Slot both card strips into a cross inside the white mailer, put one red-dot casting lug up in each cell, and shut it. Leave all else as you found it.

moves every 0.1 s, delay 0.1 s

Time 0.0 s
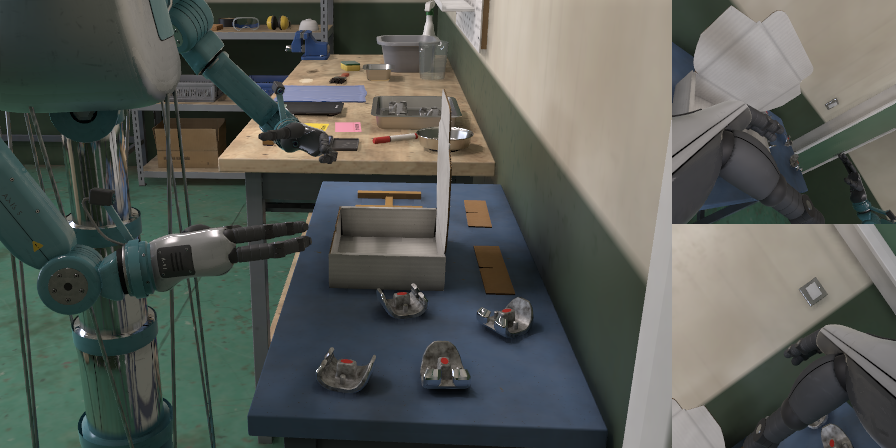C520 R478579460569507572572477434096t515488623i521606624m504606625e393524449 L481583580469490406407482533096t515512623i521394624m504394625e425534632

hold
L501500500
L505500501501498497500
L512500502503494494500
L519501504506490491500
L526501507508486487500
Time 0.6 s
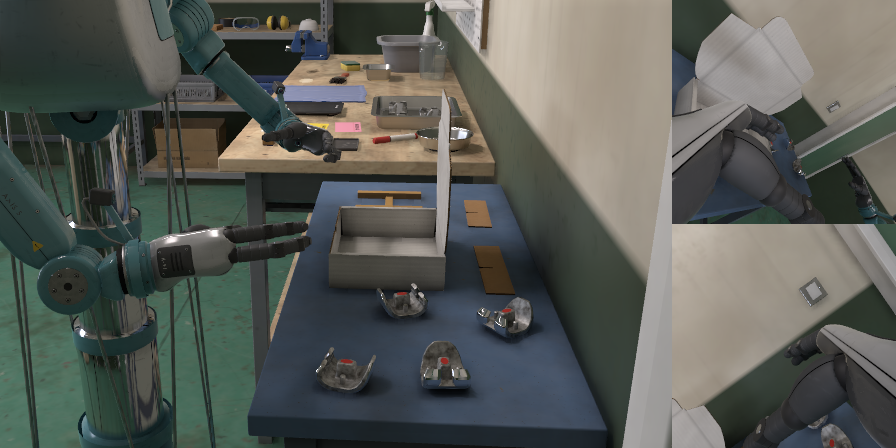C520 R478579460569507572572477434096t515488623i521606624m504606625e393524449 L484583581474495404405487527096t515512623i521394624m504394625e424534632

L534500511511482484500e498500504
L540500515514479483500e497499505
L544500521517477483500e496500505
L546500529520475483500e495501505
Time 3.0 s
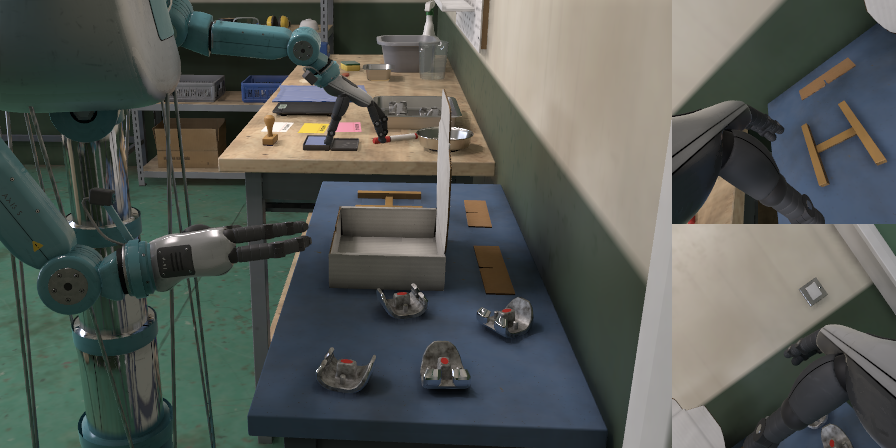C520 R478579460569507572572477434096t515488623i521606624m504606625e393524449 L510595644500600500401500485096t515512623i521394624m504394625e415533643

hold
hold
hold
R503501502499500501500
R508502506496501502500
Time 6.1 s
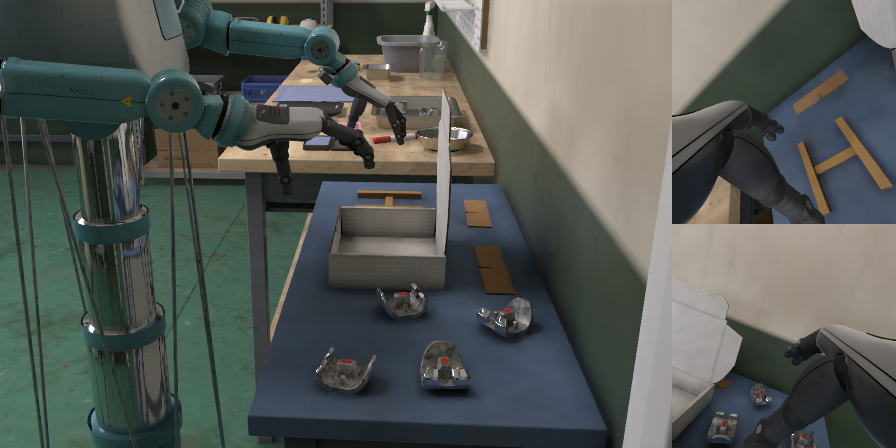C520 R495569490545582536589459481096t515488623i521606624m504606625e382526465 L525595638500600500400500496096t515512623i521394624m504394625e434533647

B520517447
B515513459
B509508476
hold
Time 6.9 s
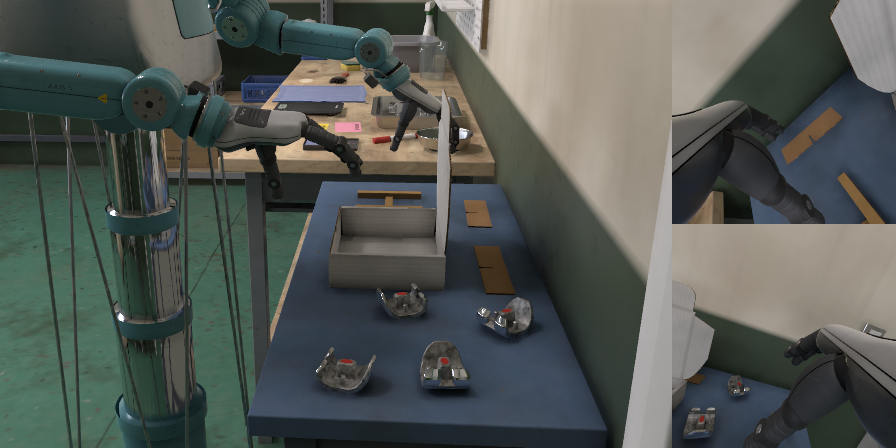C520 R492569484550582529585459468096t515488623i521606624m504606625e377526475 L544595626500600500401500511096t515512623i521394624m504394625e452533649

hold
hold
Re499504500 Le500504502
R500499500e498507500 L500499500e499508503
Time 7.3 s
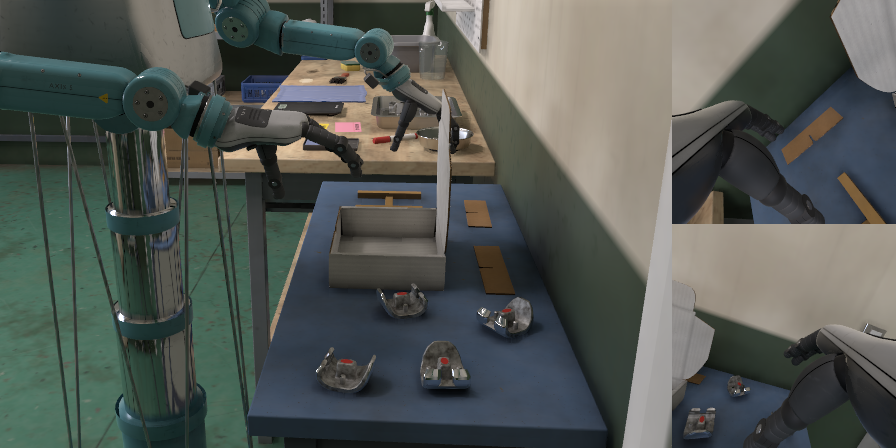C520 R492569484550582529585459468096t515488623i521606624m504606625e377527475 L544595626500600500401500511096t515512623i521394624m504394625e452534649

Re498510499 L500499500e499511504
Re498512499 Le499513504
Re498514499 Le500515505
Re498516498 Le500517505
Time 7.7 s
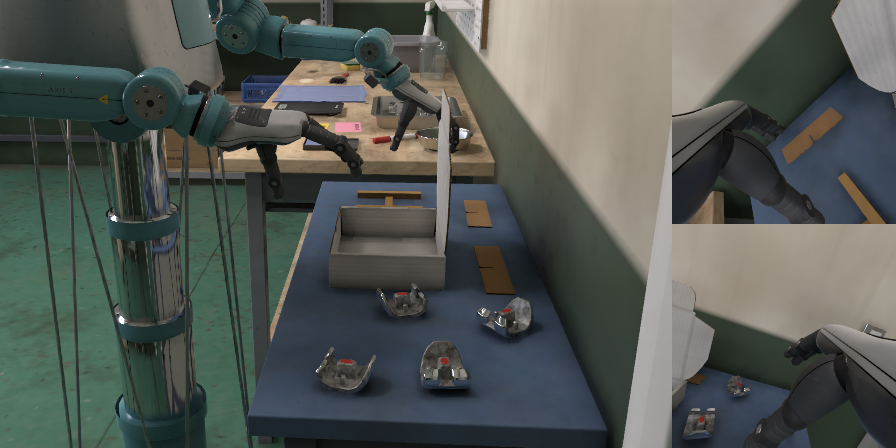C520 R492569484550582529586459468096t515488623i521606624m504606625e376532475 L544595626500600500401500511096t515512623i521394624m504394625e452539651

Re498517498 Le501518506
Re498518498 Le501518506
Re499518497 Le502518505
Re499518497 Le502518505
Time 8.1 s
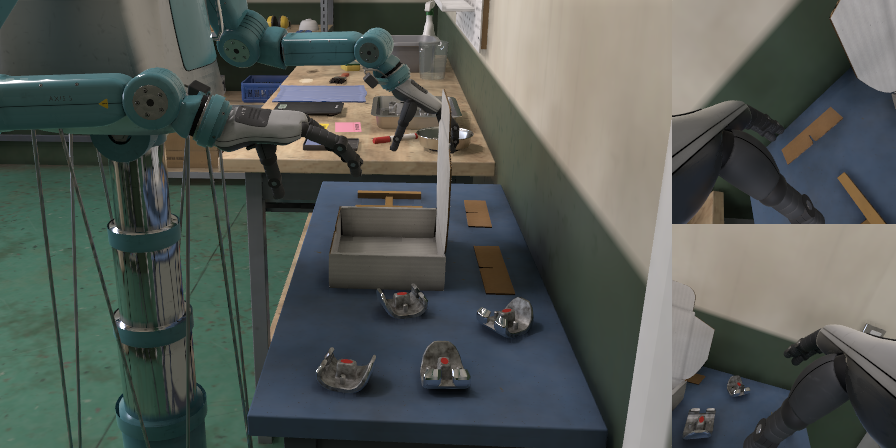C520 R492569484550582529585459468096t515488623i521606624m504606625e375539474 L544595626500600500401500511096t515512623i521394624m504394625e452547654

Re500518496 Le503518505
R500500500e500517496 Le503517504
Re501516497 Le503515503
Re501513497 L500501500e503512503
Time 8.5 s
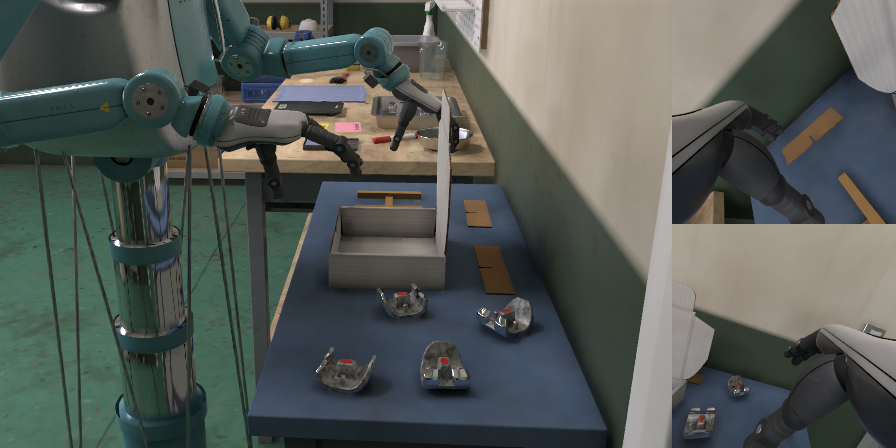C520 R492569484550582529586459468096t515488623i521606624m504606625e375547473 L544595626500600500401500511096t515512623i521394624m504394625e453554655

R500500500e501510497 Le503510502
R500501500e501507498
Re501505499
hold
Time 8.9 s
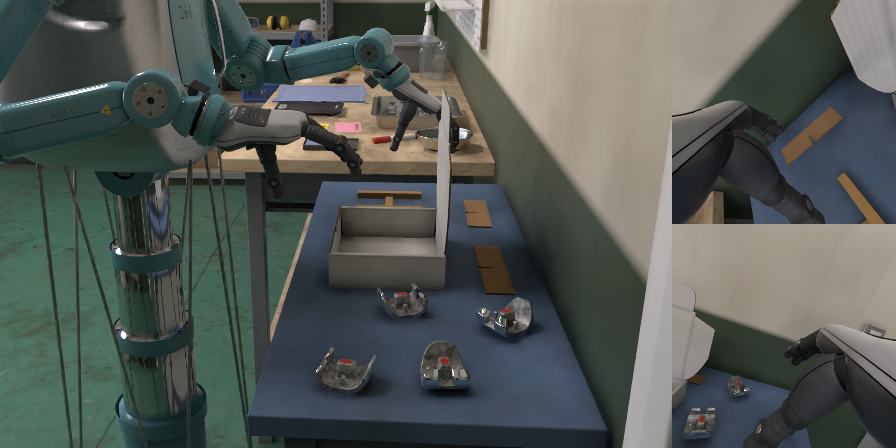C520 R492569484550582529586459468096t515488623i521606624m504606625e375550472 L544595626500600500401500511096t515512623i521394624m504394625e454557656

hold
hold
hold
R500501500
R500502500
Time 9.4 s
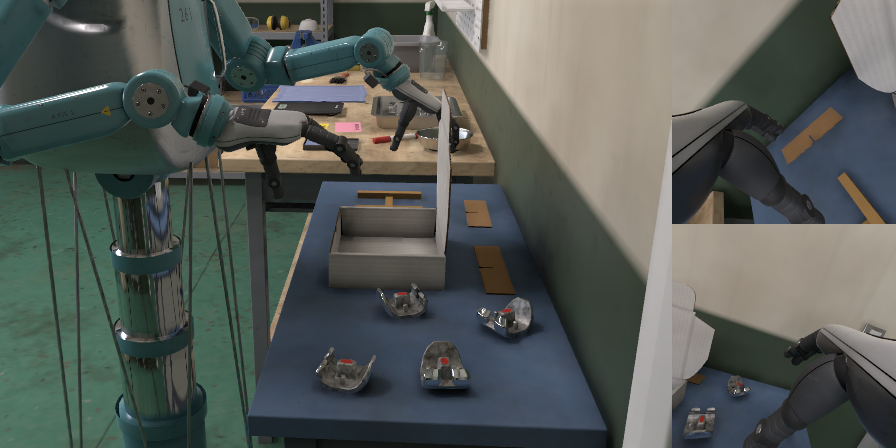C520 R492569484550582529585459468096t515488623i521606624m504606625e375550472 L544595626500600500401500511096t515512623i521394624m504394625e454558656

R500505500e500505501 L500500500e501503501
R500508500e500509501 Le502506502
R500510500e500511501 Le503509502
R500512500e500512501 Le504510502
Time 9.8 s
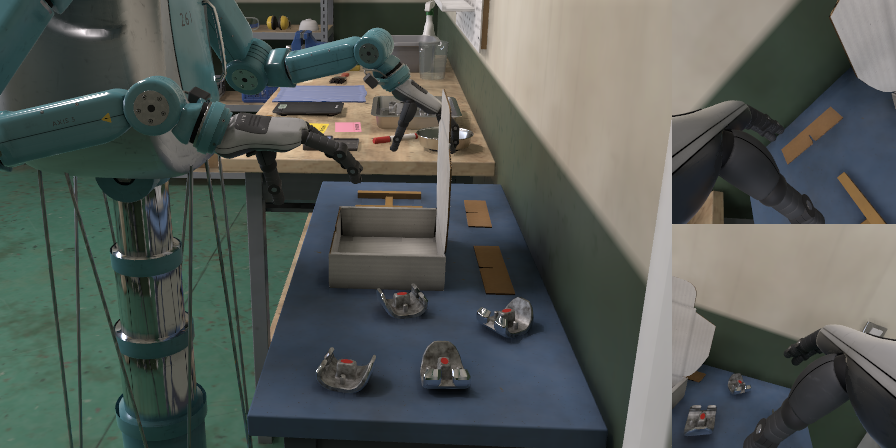C520 R492573484550582529585459468096t515488623i521606624m504606625e375553472 L544595626500600500401500511096t515512623i521394624m504394625e454560657

R500515500e500515501 L500499499e505512502
R500517500e500517501 Le505514503
R500518500e500518501 Le506515503
R500519500e500519501 Le507516503
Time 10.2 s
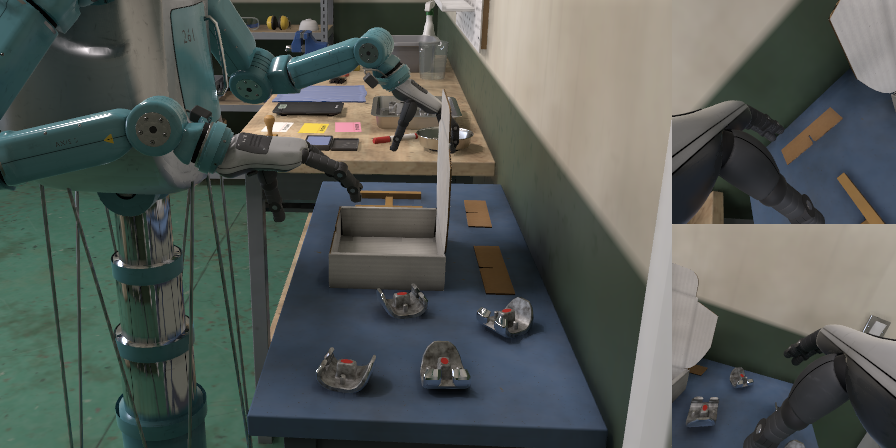C520 R492580484550582529585459468096t515488623i521606624m504606625e375560473 L544595626500600500401500511096t515512623i521394624m504394625e456566658

R500521500e500520501 Le508516503
R500522500e500520501 Le508517503
R500522500e500520501 Le509517503
R500522500e500520501 Le510517502
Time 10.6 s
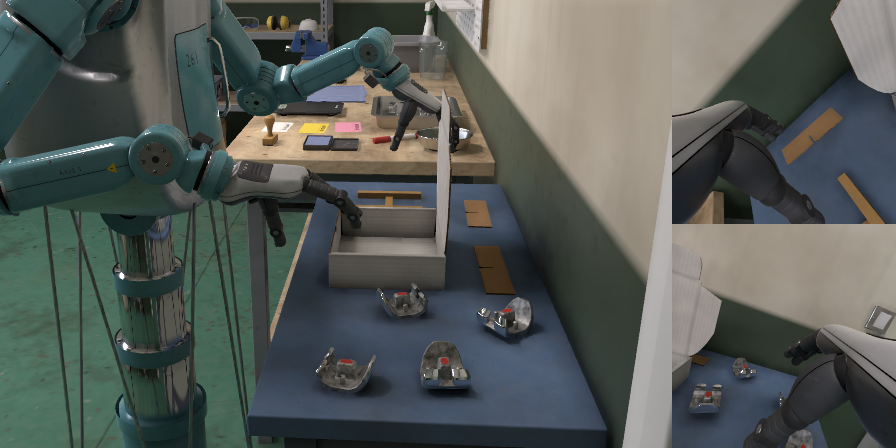C520 R492589484550582529585459468096t515488623i521606624m504606625e375569473 L544595626500600500401500511096t515512623i521394624m504394625e460573659

R500522500e500520501 Le510517502
R500522500e500520501 Le511516502
R500521500e500520501 Le511516502
R500519500e500518501 Le511515502
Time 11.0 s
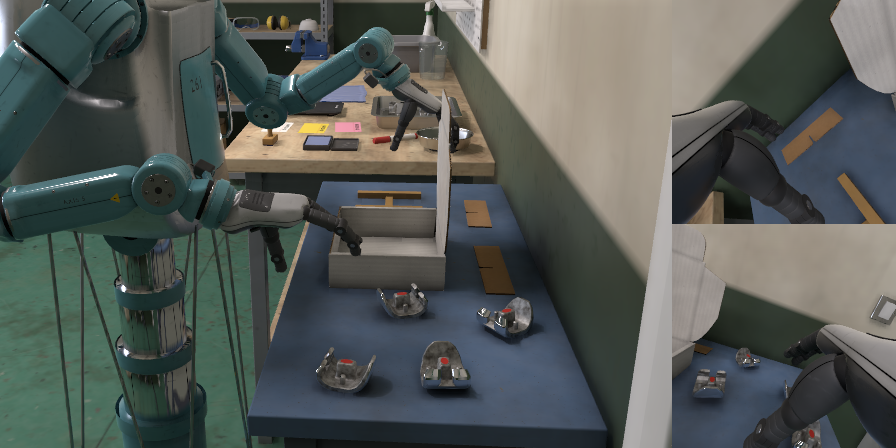C520 R492598484550582529585459468096t515488623i521606624m504606625e375577474 L544595626500600500401500511096t515512623i521394624m504394625e464580660

R500518500e500516500 Le510514501
R500516500e500514500 Le509512501
R500514500e500513501 L501501500e508510501
R500512500e500511501 Le507509500
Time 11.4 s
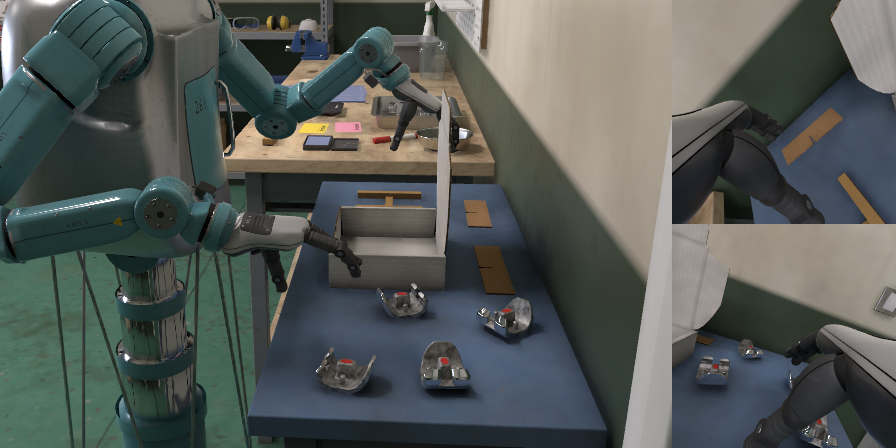C520 R492605484550582529585459468096t515488623i521606624m504606625e375583474 L544595626500600500401500511096t515512623i521394624m504394625e468585661

R500510500e500508501
R500507500e500506501
R500504500e500504501 L500501500
hold
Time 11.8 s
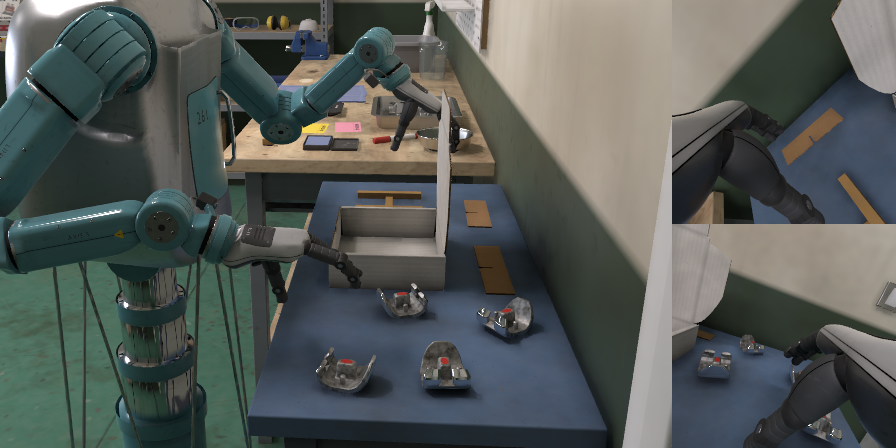C520 R492608484550582529585459468096t515488623i521606624m504606625e375586474 L544595626500600500401500511096t515512623i521394624m504394625e470588661

hold
hold
Lm500503500
Li498500500m500520498
Li496500500m500547483
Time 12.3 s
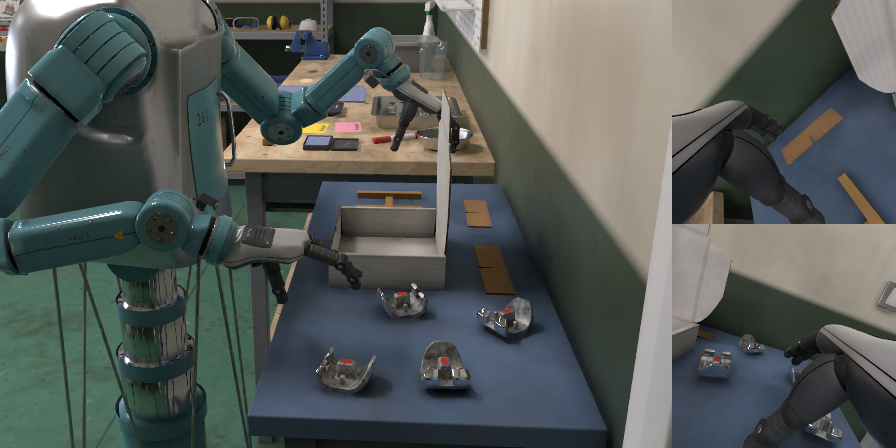C520 R492608484550582529585459468096t515488623i521606624m504606625e375586474 L545595626500600500401500511096t515512623i521394624m504401625e470588661

Li495500500m502555459
Lm502538455
Li498500500m502514468
hold
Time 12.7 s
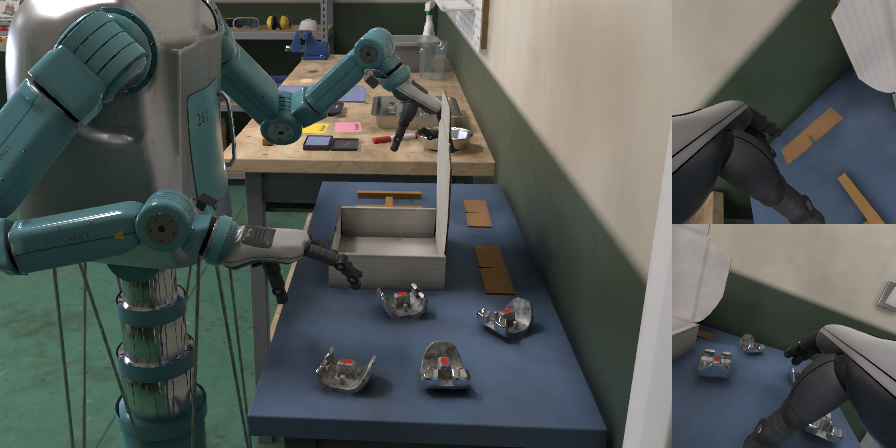C520 R492608484550582529585459468096t515488623i521606624m504606625e375586474 L544595626500600500401500511071t515512623i516396624m506456578e470588661

hold
L513507499t500499500i500501500
L529514497t500494501i500507501
L541519496t500489501i500512501
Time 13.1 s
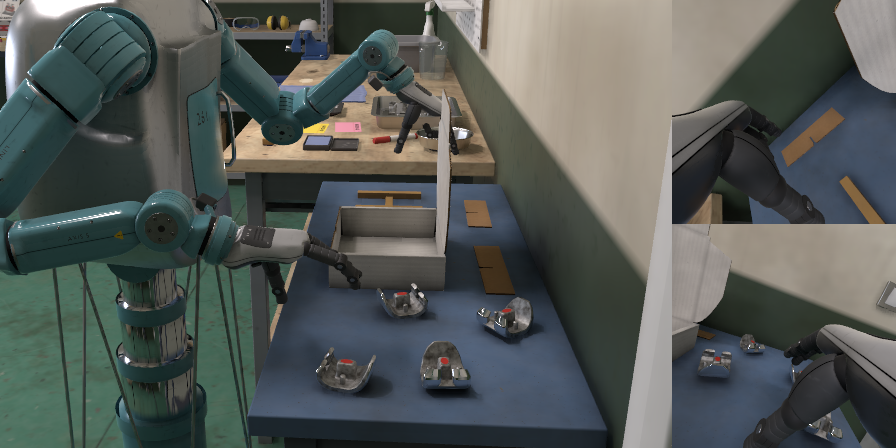C520 R492608484550582529585459468096t515488623i521606624m504606625e375586474 L550598625500600500401500511068t515510623i516398625m506456574e472587658

L545522497t500486500i500515497
L544522497t500487496i500514491
L540520496t500488489i500512485
L531523496t500490485i499504492
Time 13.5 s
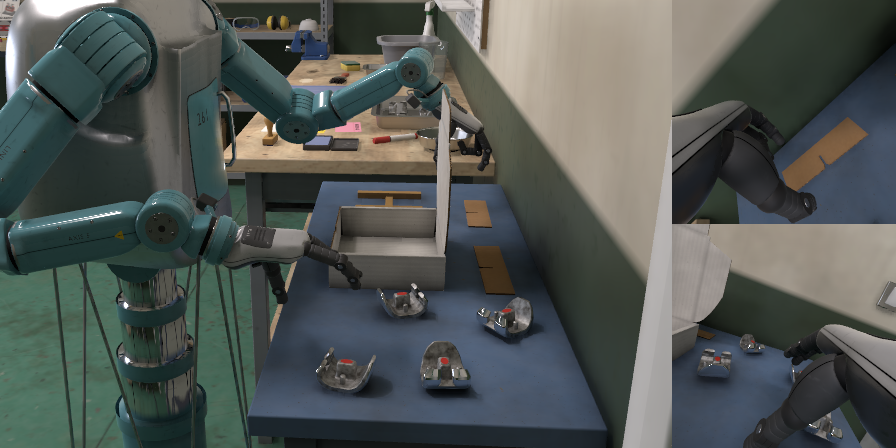C520 R492608484550582529585459468096t515488623i521606624m504606625e375586474 L568607623499600500401499511040t516492620i516418616m506456574e481584651

L520527498t500494490i500502495
L510527499t500494498i501506497m500500499
L504523500t500499498i500501497m500501500
L501514500t500497498i500502500m500500499
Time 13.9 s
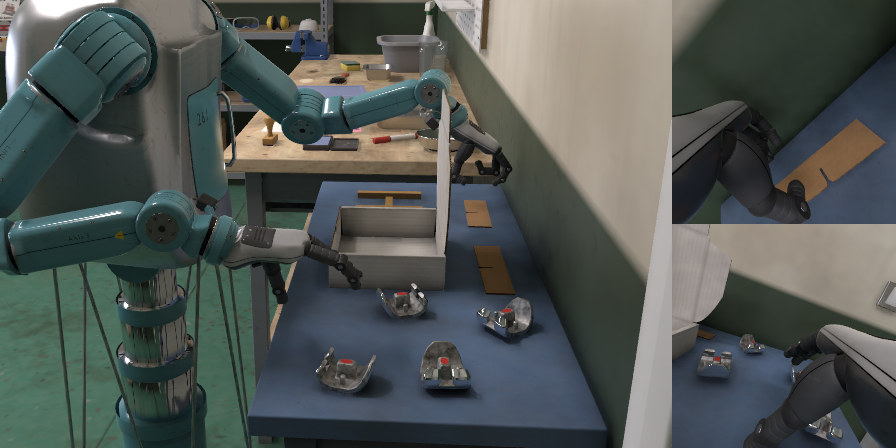C520 R492608484550582529585459468096t515488623i521606624m504606625e375586474 L574618623499600500401500511030t516485611i516423610m506456574e483585647

Lt500493497i500504501m500500497
Lt500501499i500499500m500500501
Li500497499m500500501
L500502500t500505500m500500502
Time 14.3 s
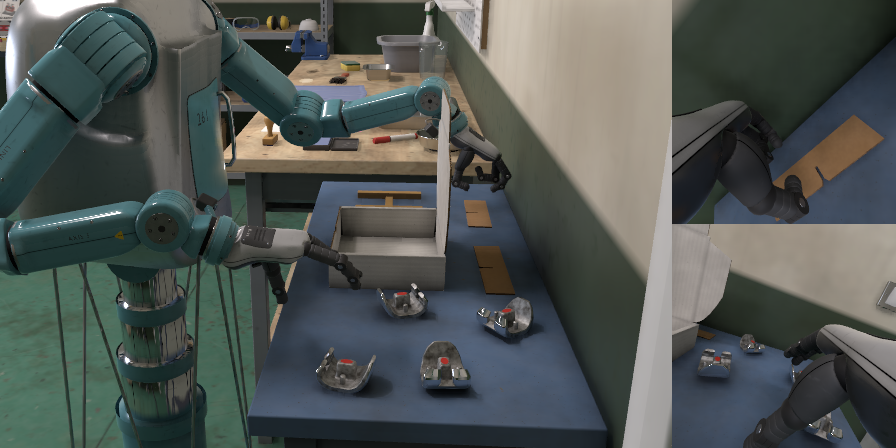C520 R492608484550582529585459468096t515488623i521606624m504606625e375586474 L574619623500600500401500511029t516483608i516422610m506457574e482585647

L499510500
L499518500
L499522500
L499521500
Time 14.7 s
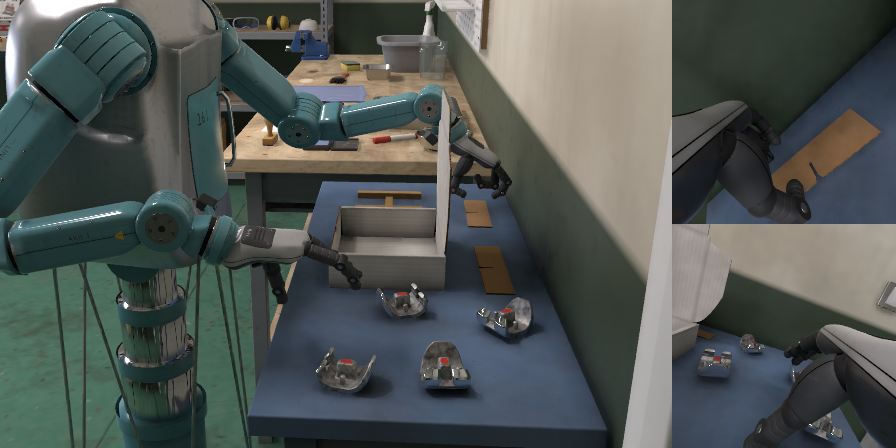C520 R492608484550582529585459468096t515488623i521606624m504606625e375586474 L574625623500600500401500511032t516486608i516421609m506456574e481587646

L499517499
L500512499
L500507500
hold
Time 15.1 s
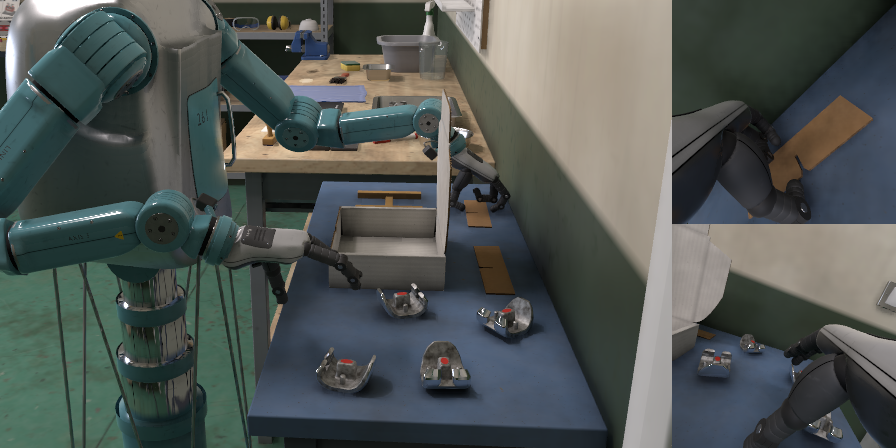C520 R492608484550582529585459468096t515488623i521606624m504606625e375586474 L574630623500600500401500511032t516486608i516421609m506456574e480588645

hold
Lt501495498i501505498
L500503500
L500503500
L500503500t500495500i500505501
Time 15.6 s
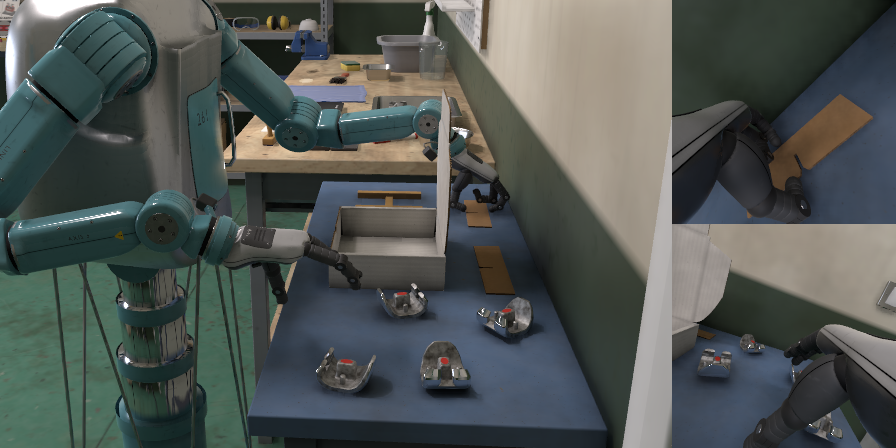C520 R492608484550582529585459468096t515488623i521606624m504606625e375586474 L574631623500600500401500511026t517482606i517425607m506456574e480588645

Lt499500500i500500501
Lt500497499i500503499m500500499
Lm500500497
Lt500496499i500504499
Lm500500497
Lt500495499i500505499m500500497
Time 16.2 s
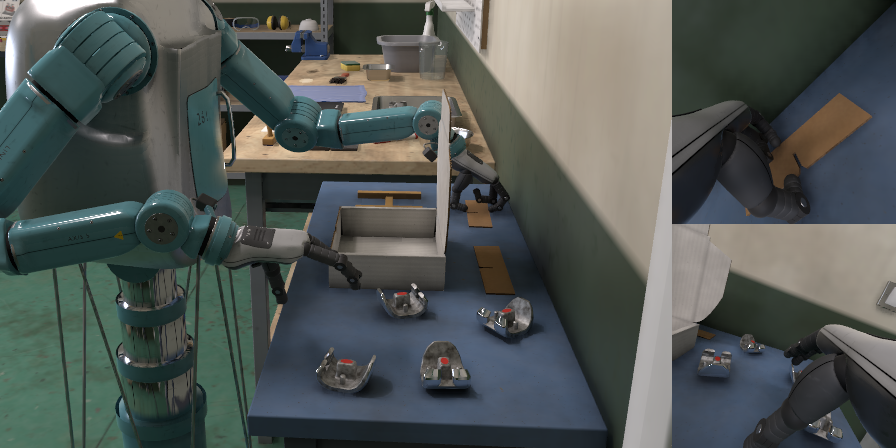C520 R492608484550582529585459468096t515488623i521606624m504606625e375586474 L574631623500600500401500511025t516481606i516425607m506456571e480588645

Rt500502501i500498501m500497500 Li501506499m500500497
Rt500508501i500492501m500492500 L500501500
Rt500511501i500489501m500488500 L500500500t500494499i501507499m500500497
Rt500512500i500488500m500488500 L500498500
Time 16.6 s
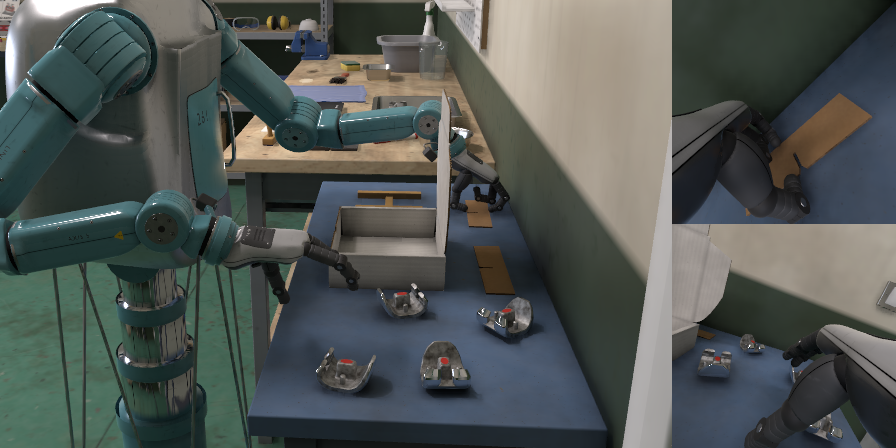C520 R492608484550582529585459468087t515496624i521597626m504598625e375586474 L574631623500600500401500511025t516481606i516425607m506456568e480588645

Rt500512500i500489500m500488500 L500495500t500492498i501508498m500500497
Rt500512500i500489500m500488500 L500492500
R500500502499499500500t500514500i500488500m500488500 L500490500t501491498i502509497m500499498
R500501508494493497500t500512500i500489500m500488500 L500485500
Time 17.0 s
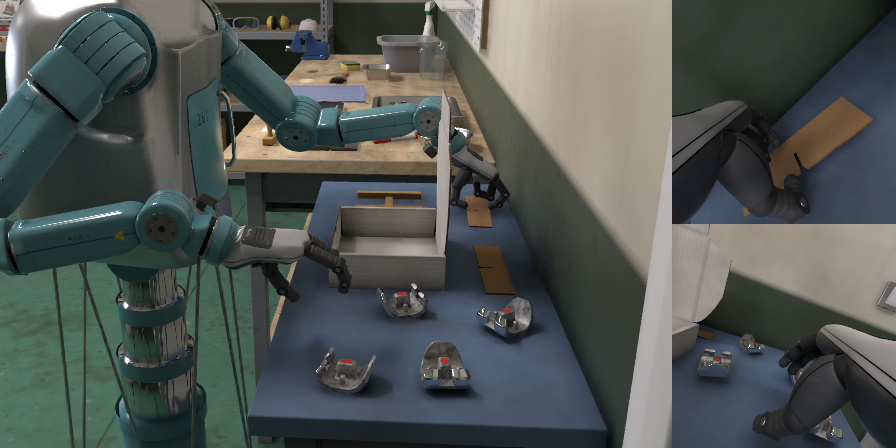C520 R492608484550582529586459469057t515511624i521583626m504583625e375586474 L573628623500600500401500511025t516481607i517425608m506456565e480587646

R501501516488486494500t500511500i500488500m500488500 L500478500
R501502523483480492500t500509500i500495500m500495500 L500468500500501500500i501509497m500499498
R501503528480477491500t500502500i500495500m500495500 L498460501500502499500
R502503529479476490500t500502500i500497500 L489460504501506495500
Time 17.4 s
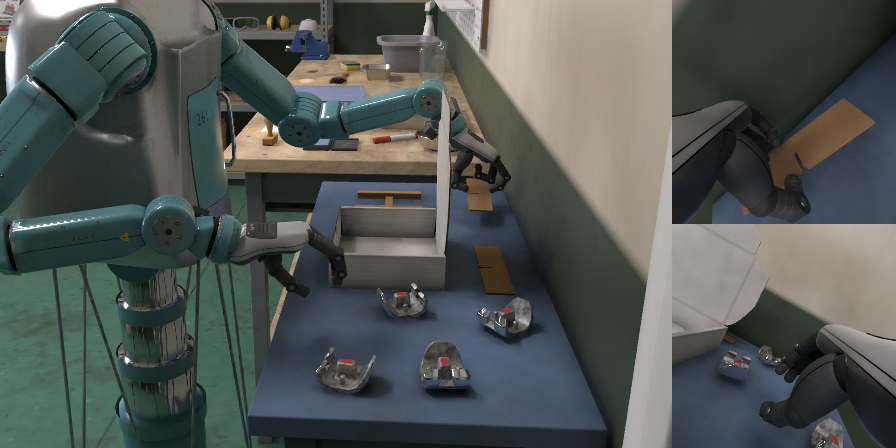C520 R493609493552583523584446503036t515522624i521573626m504573625e377581464 L573615623501600500401501512026t517481607i517425608m506455563e482585648

R502502530479475490500t500502499i500496499 L478464508502512490500
R501502530479474490500t501511498i500492498m500496499 L463470514502519485500
R501501530479474490500t500501500i500499500m500499500 L453473517502524480500
R501500529479474490500t500506499i500496499m500497499 L447474518502527478500
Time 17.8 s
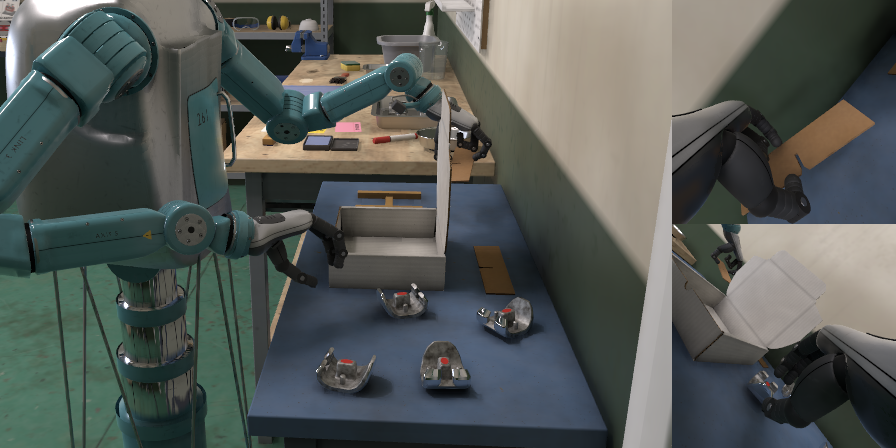C520 R494610506557581517566443549024t516528623i521566624m504569625e389575450 L560601628523597500409521536026t517481607i517425608m506455562e467587664

R501498528479474489500t499496501i500504501m500501500 L445473517502528479500
R501496527480474489500 L445472513501528484500
R501493526480473490500 L447471508499528490500e452468539
R501491523481473490500e553475479 L451470500497528500500e472468528
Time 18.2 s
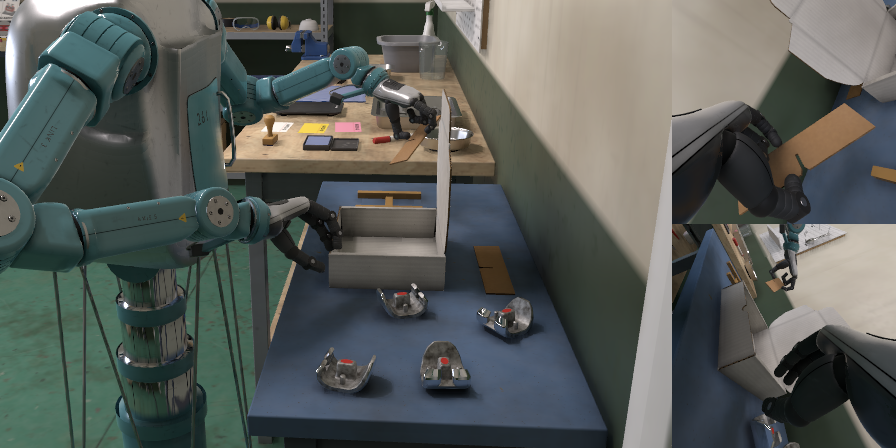C520 R494608518563576515531457585030t515525624i521570625m504569625e409568438 L538589633543589488438539568026t517481607i517426608m506455562e442578684

R502489520482474491500e546480487 L455470492496527509500
R501485520482474491500e541485493 L460473483496524519500
R501483520482472490500e539489497 L465477476496521526500
R501481519483472490500 L472483470499514530500e540473504
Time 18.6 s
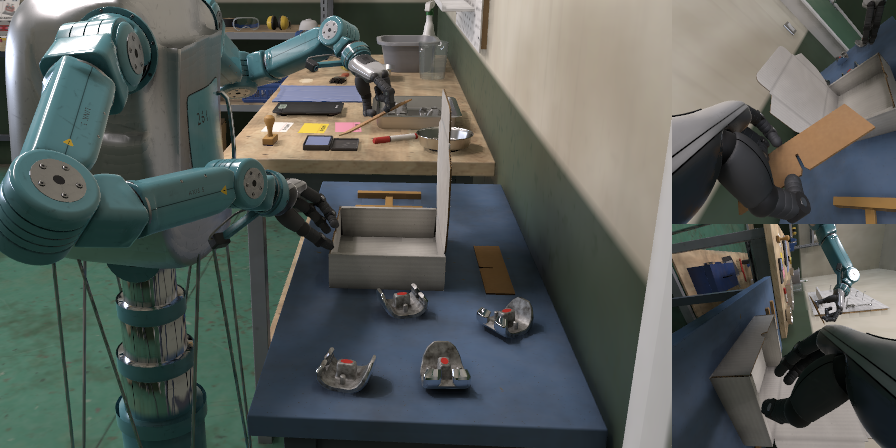C520 R495602526567571520491481598030t515524624i521570625m504569625e427561434 L519578626515595473458531585026t517481607i517426608m506455562e445565692

R501480518484473491500 L478490465503507530500e547493490
R500479519484473491500 L484498458509498529500e554504478
R500478520483472490500 L490506451515490528500e559508467
R500477521481472490500 L497513449519484525500e560504461
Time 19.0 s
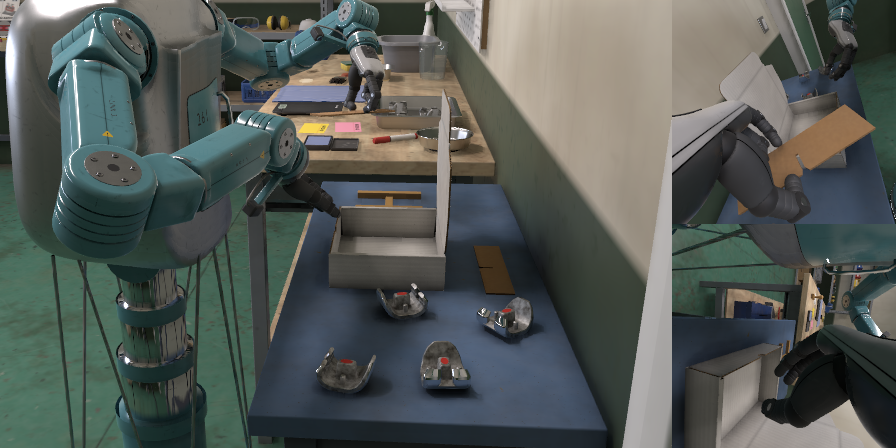C520 R495593534567568530452509587030t515524624i521570625m504569625e443562438 L510577609474595485449500586026t517481607i517426608m506455562e467564683

R500478522480473489500 L502517451521480521500e556500456
R499479525479475488500 L505519454523478517500
R498478528478477487500 L505519456523479516500
R496480530478480486500 L504519460521481515500e538488451
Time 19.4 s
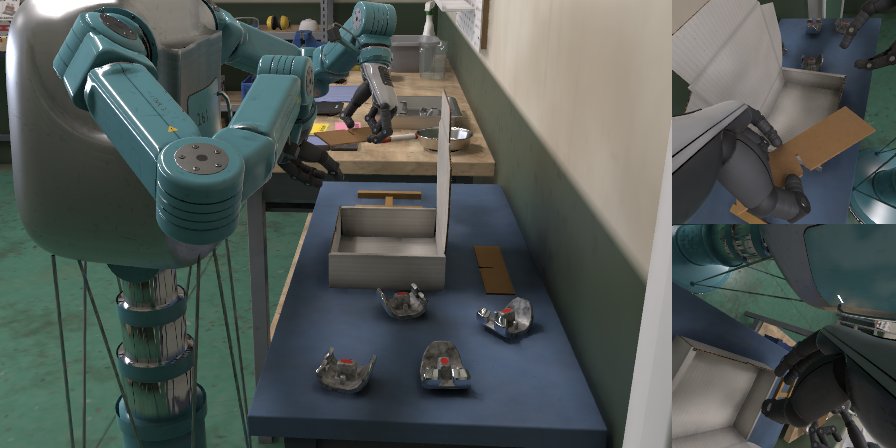C520 R495584545567566534429542556030t515524624i521570625m504569625e468561452 L510584590449586504433458561026t517481607i517426608m506455562e489564662

R494483531478483485500 L504517465519483513500e531480460
R494486529480486485500 L503514472515485510500e523480467
R495489526483489487500e535468550 L502511478512489508500e516484473
R501496521488493491500 L501507487507493504500e509490483
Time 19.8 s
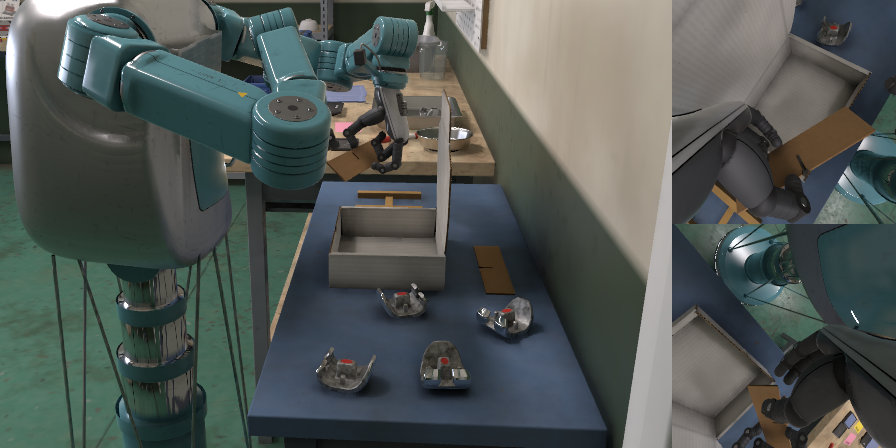C520 R493578557573561530432569524030t515524624i521570625m504569625e488550474 L511590578434574511432435533026t517481607i517426608m506455562e500557646

R508503516493495495500 L501503494e503497495
R508505509497497498500
R504503504499499499500
hold
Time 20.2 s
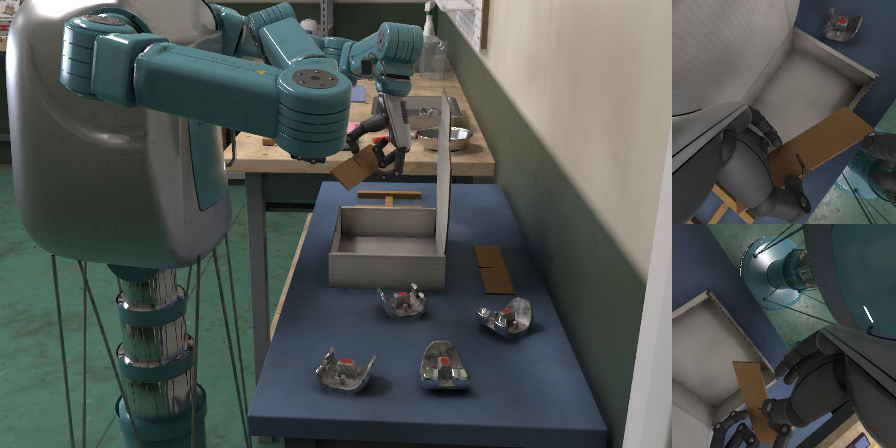C520 R496579562575560529435574515030t515524624i521570625m504569625e492547481 L511591576433574511432433530026t517481607i517426608m506455562e501556645

hold
R507505503 L501499502492493503500
R514511505 L501498503486486506500
R517514507 L501499503489489504500
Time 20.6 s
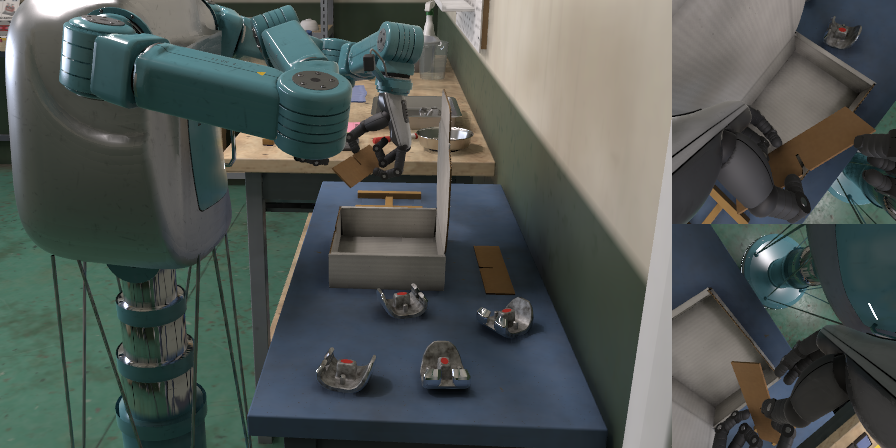C520 R499581563575560529435574516030t515524624i521570625m504569625e491549481 L511591576430571497431434530026t517481607i517426608m506455562e498558650

R516513507
R513511505
R511508503 L500500500500500501500
R506504503
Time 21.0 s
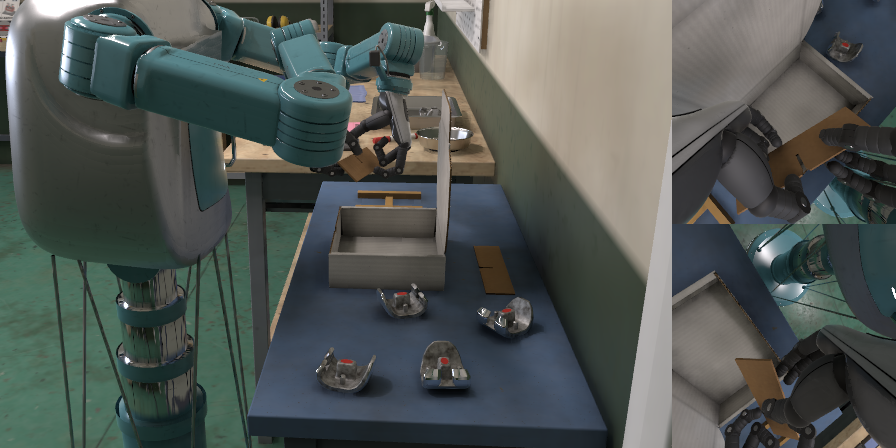C520 R505586565575560529435574516030t515524624i521570625m504569625e491551482 L511590576429570492431434530026t517481607i517426608m506455562e497559651

R502502501
hold
R500500499
hold
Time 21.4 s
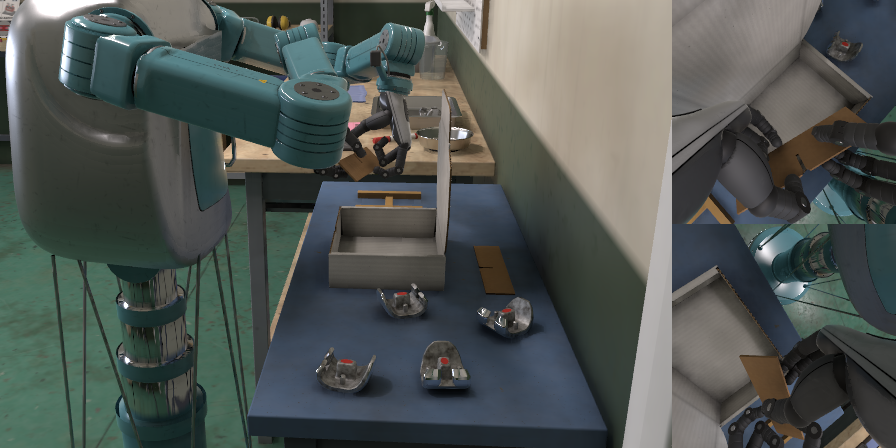C520 R505586565575559529435574516030t515524624i521570625m504569625e491551482 L511590576429570492431434530026t517481607i517426608m506455562e497559651

hold
Rt500505500i500495500m500496500
hold
Rt500505500i500495500m500496500
Rt500504500i500495500m500496500
Rt500504500i500495500m500496500
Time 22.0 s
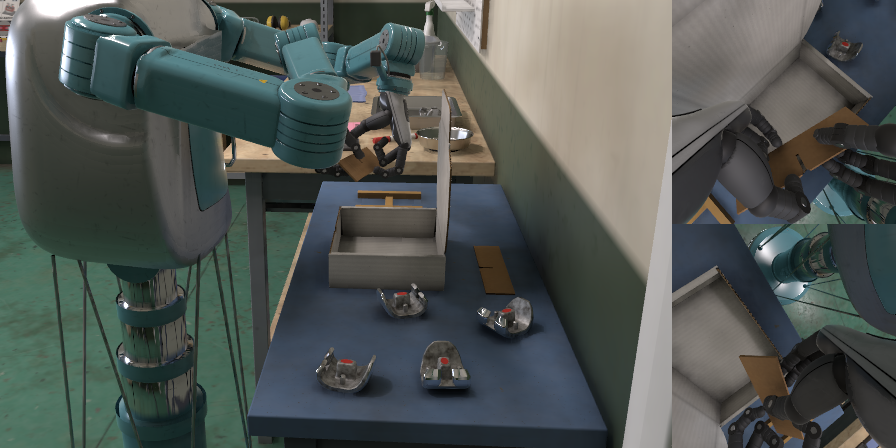C520 R505586565575559529435574516021t515529624i521564625m504565625e491551482 L511590576429570492431434530026t517481607i517426608m506455562e497559651

Rt500504500i500495500m500496500
Rt500504500i500495500m500496500
Rt500504500i500495500m500496500
Rt500504500i500494500m500496500
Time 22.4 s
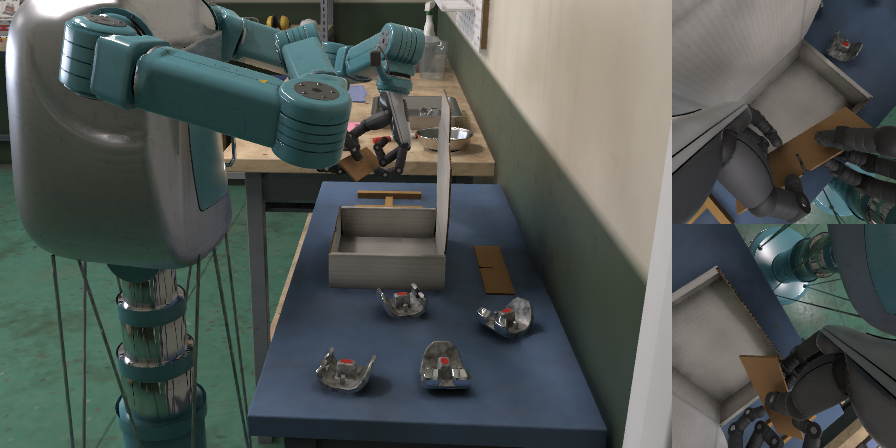C520 R505586565575559529435574516010t515534624i521558626m504560625e491551482 L511590576429570492431434530026t517481607i517426608m506455562e497559651

Rt500504500i500494500m500496500
Rt500504500i500495500m500496500
Rt500504500m500496500
Rt500499500i500498499m500495500
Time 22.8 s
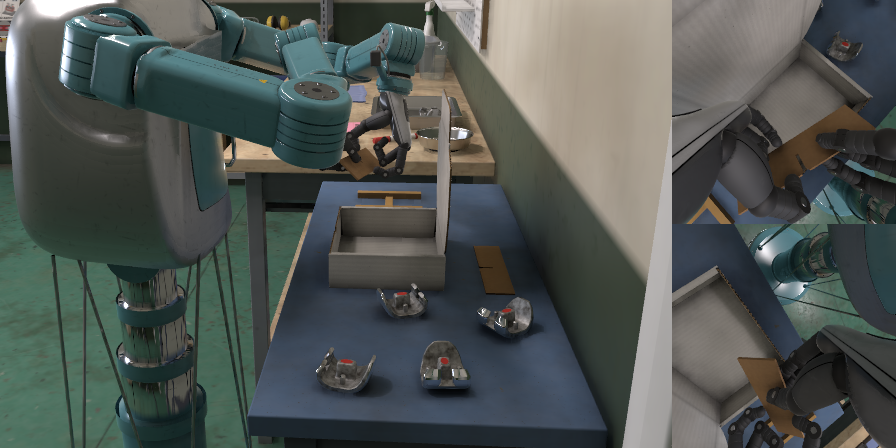C520 R505586565575559529435574516001t515538625i521553626m504555625e491551482 L511590576429570492431434530026t517481607i517426608m506455562e497559651

Rt500503499i500495499m500500499
Rt501510497i499492497m500499499
Rt502517494i499490496m500498498
Rt502518493i499489495m500496498
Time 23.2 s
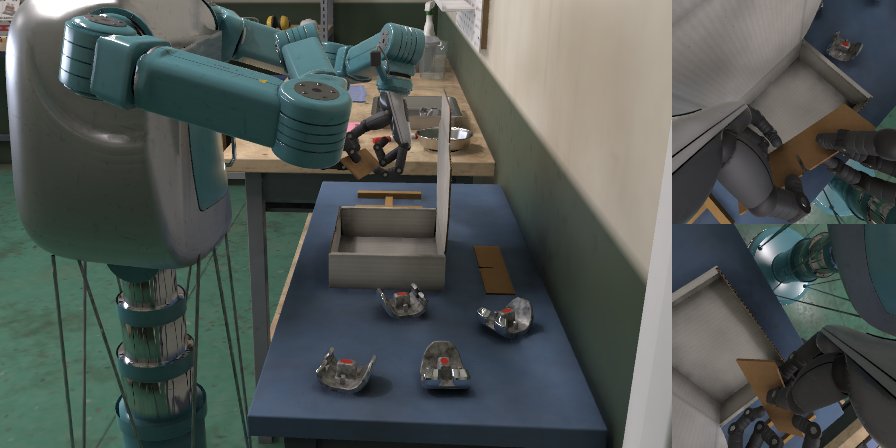C520 R505586565575559529435574516000t515538625i521551626m504554625e491551482 L511590576429570492431434530026t517481607i517426608m506455562e497559651

Ri499488495 Lt500495499i500505499
Rt501516494 Lt500500499i500501500
Lt500501500i500499500
L500500500t500502500i500498500
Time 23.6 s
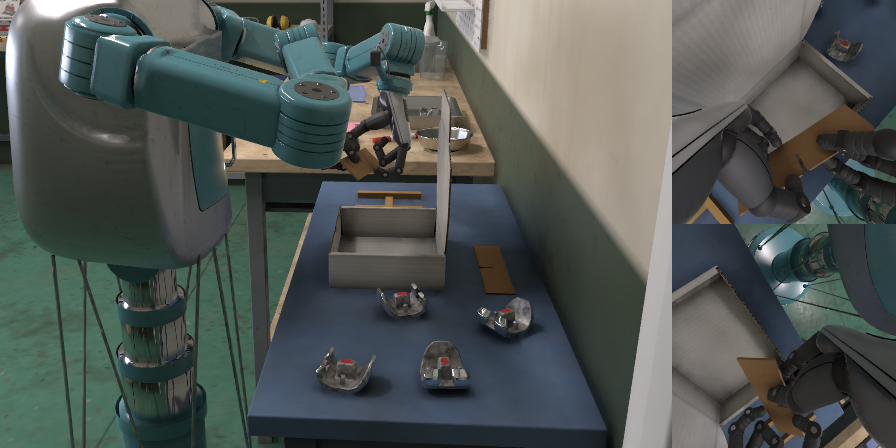C520 R505586565575559529435574516000t515539624i522551626m504553624e491551482 L511590576429570492431434530026t517481607i517426608m506455562e497559651

Lt500503501i500497500
Lt499504503i499496502m500500501
Li499496503m500501505
Lm500501506
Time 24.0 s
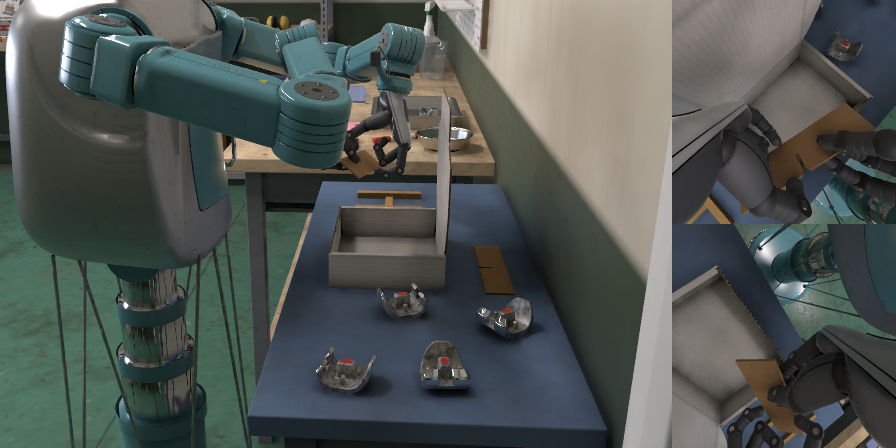C520 R505586565575559529435574516000t515539624i522551626m504554624e491551482 L511590576429570492431434530032t516485609i516422609m506455563e497559651

L502497500t499501500m500500506
L507493501m500500506
R499499499501503501500 L514486502m500501505
R497499498504508503500 L522479503m500501504
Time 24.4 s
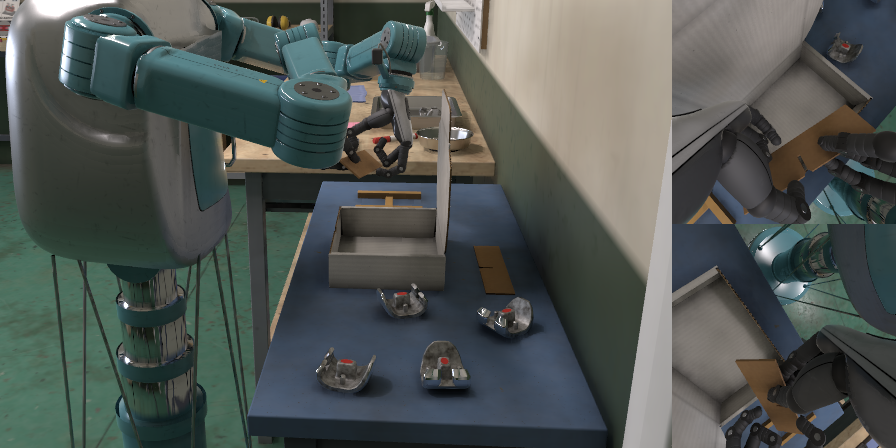C520 R505586565575560529435574516000t515539624i522551626m504554624e491551482 L513588576429570491431434530034t515486609i516420611m506456571e498557650

R495498497507514505500 L523476504498502497500
R493497495509519508500 L518478506495504493500
R493497495511523509500 L509484509491507488500
R494499495514526510500 L499492512488510483500
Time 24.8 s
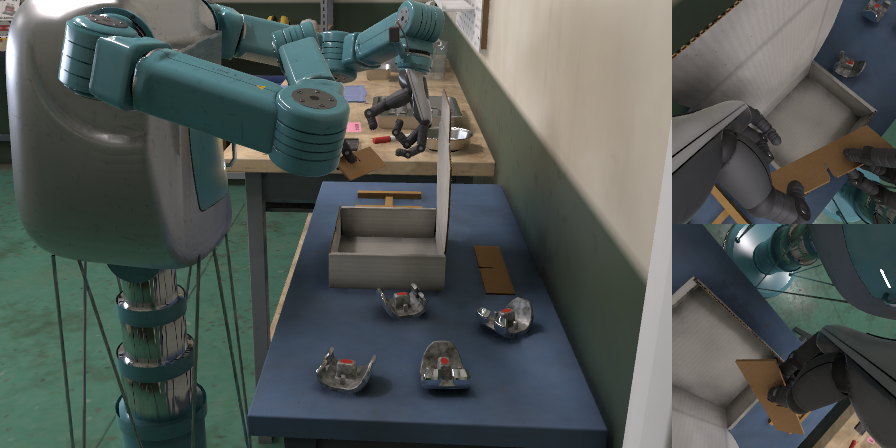C520 R503585563575564519435565539000t515539624i522551626m504554624e489555480 L522579578433574491428440536033t515486609i516420611m506456574e499553652

R497502496516528509500 L493498514485512479500
R501505498516528509500 L492501515482514475500
R506510501517528508500 L495505516482515473500
R510515503519527506500 L502510516483514471500
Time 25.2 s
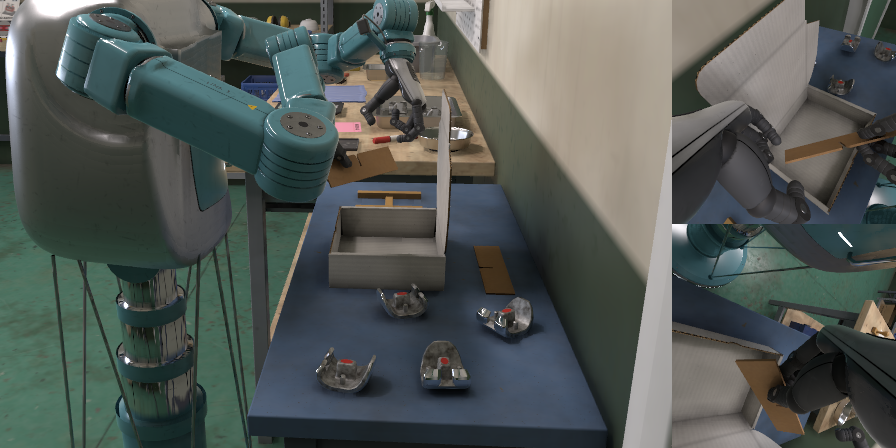C520 R502587561570571504451544575000t515539624i522551626m504554624e484564476 L520579584458589482424477560033t515486609i516420611m506456574e487559669

R514517503519527505500t503516494m501495497 L509516514485512470500
R516519501518526505500 L515521512487509468500e459512529
R516519497517524505500 L514523510488506468500
R515517493514521505500 L506520508489503469500
